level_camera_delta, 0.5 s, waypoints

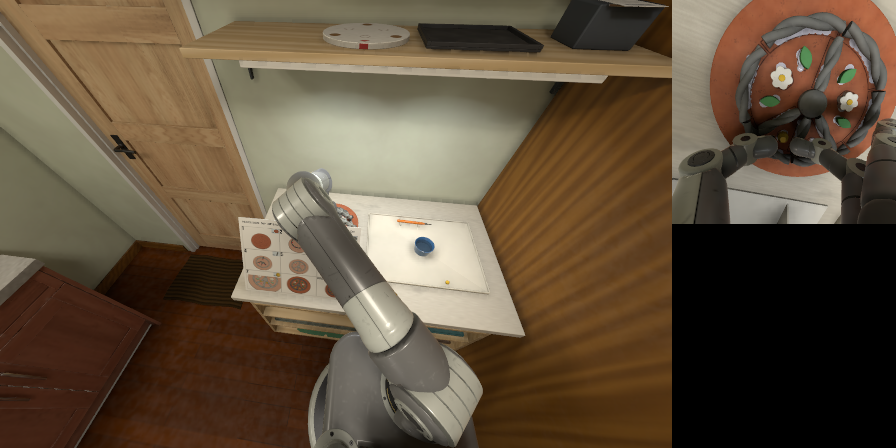R -41 815 642, 8 100 2, 98 -8 18, 14, tips 0 -20 158, 30 120 161, 0 17 160, -30 122 159. Base. Camera 1703, 0 77 63, 100 0 0

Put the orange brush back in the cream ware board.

R503489500500500500533t500481504i500505496m500521506r500502498
